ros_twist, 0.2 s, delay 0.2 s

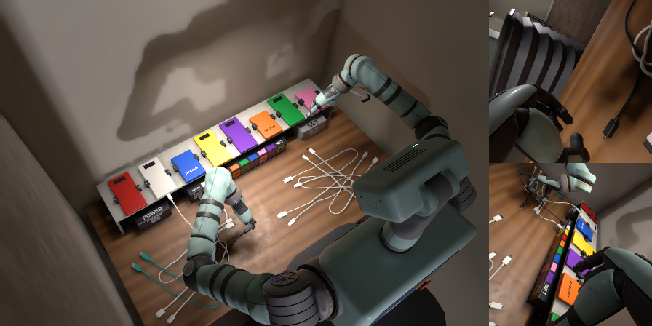R 497 -268 1046, 8 -2 -100, 25 97 0, 61, tips 13 -11 103, 13 89 104, 5 37 62. L 373 102 871, 2 -31 -95, 100 6 0, 7, tips 14 -25 91, 15 -53 92, 6 -36 62. Base. Camera -61 446 2074, 44 -32 -84, -56 -83 2

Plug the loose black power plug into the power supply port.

right_twist: {linear: {x: 0.000, y: 0.000, z: 0.000}, angular: {x: 0.00, y: 0.00, z: 0.00}}
right_gripper: {position: 0.060}
right_thumb: {thumb_x: 0.000, thumb_y: 0.000, thumb_z: 0.000}
right_index: {index_x: 0.000, index_y: 0.000, index_z: 0.000}
right_middle: {middle_x: 0.000, middle_y: 0.000, middle_z: 0.000}
left_twist: {linear: {x: -0.021, y: 0.011, z: -0.149}, angular: {x: -0.01, y: 0.01, z: 0.13}}
left_gripper: {position: 0.010}
left_thumb: {thumb_x: 0.000, thumb_y: 0.008, thumb_z: -0.001}
left_index: {index_x: 0.002, index_y: -0.009, index_z: 0.001}
left_middle: {middle_x: 0.000, middle_y: 0.000, middle_z: 0.000}
cmd_vel: {linear: {x: 0.000, y: 0.000}, angular: {z: 0.00}}
